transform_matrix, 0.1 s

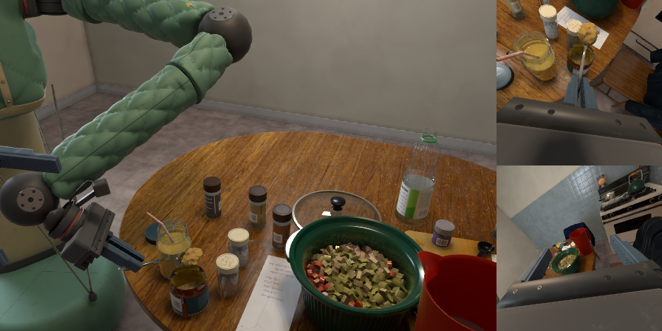R 932 -44 405, 66 74 -8, 72 -66 -23, 110. L 766 106 115, 41 59 -70, 82 -57 0, 8. Camera 1339 -67 652, -69 52 -51, 60 80 -1
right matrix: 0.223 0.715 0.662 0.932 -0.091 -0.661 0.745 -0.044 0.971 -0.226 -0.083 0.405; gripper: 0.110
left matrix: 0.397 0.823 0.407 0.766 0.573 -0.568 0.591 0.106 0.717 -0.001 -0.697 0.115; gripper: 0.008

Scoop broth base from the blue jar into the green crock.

right matrix: 0.223 0.715 0.662 0.932 -0.089 -0.662 0.745 -0.044 0.971 -0.225 -0.084 0.405
left matrix: 0.413 0.805 0.425 0.774 0.564 -0.593 0.575 0.122 0.715 0.002 -0.699 0.131; gripper: 0.000
